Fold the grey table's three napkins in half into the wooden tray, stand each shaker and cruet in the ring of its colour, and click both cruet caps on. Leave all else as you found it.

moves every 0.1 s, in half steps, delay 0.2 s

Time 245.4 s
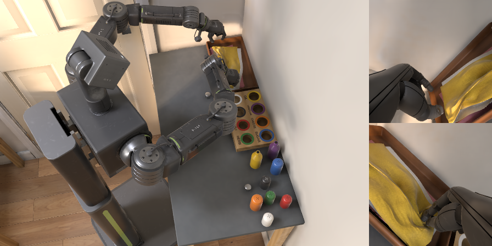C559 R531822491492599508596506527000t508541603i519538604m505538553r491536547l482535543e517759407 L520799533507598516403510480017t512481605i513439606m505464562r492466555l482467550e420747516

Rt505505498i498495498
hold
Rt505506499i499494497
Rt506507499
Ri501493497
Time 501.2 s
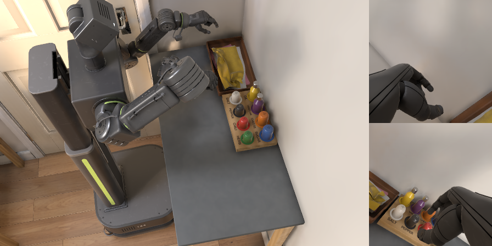C559 R509778455525596508596474508019t513517604i513561605m506537562r491534555l482533550e492692395 L513779530561579512423562485017t512481605i513439606m505464562r492466555l482467550e416812524

hold
hold
hold
hold
hold
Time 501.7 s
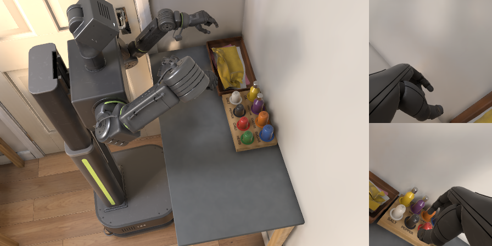C559 R509778455525596508596474508019t513517604i513561605m506537562r491534555l482533550e492692395 L513779530561579512423562485017t512481605i513439606m505464562r492466555l482467550e416812524

done
